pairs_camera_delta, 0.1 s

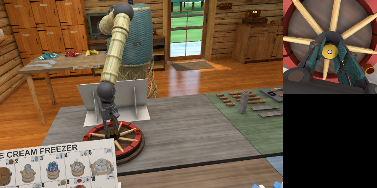R -155 192 1042, 5 90 43, -93 20 -30, 31. Base. Camera 696, -5 -90 -43

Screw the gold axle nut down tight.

position x=+0 y=-1 z=-1 rotation rx=+0.1 ry=+0.4 rz=+0.2 grip=+15
